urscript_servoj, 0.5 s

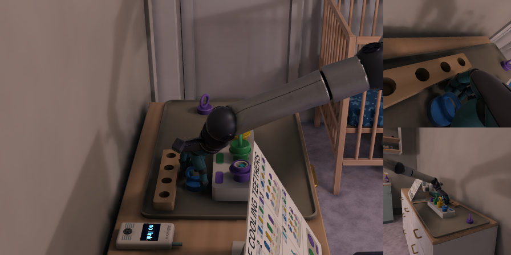R joints -48 105 -76 44 52 57 80, 687 175 28, 0 0 -100, 50 -87 0, 65, tips 15 6 124, 21 87 126, 4 86 126, -12 87 122, -28 89 109. Torso joints 892. Base. Camera 665 1368 839, 2 -87 -48, -100 0 -4
servoj([-0.8353, 1.8309, -1.3311, 0.7644, 0.9050, 0.9996, 1.4020])
rq_move(82)
set_thumb([0.015, 0.006, 0.124])
set_index([0.021, 0.087, 0.126])
set_middle([0.004, 0.086, 0.126])
set_ring([-0.012, 0.087, 0.122])
set_little([-0.028, 0.089, 0.109])
set_torso([0.892])
set_base([0.000, 0.000, 0.0000])

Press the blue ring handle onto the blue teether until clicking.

servoj([-0.8321, 1.8371, -1.3296, 0.7580, 0.9040, 0.9962, 1.4084])
rq_move(123)
set_thumb([0.015, 0.013, 0.125])
set_index([0.021, 0.078, 0.126])
set_middle([0.004, 0.077, 0.126])
set_ring([-0.012, 0.078, 0.122])
set_little([-0.028, 0.082, 0.109])
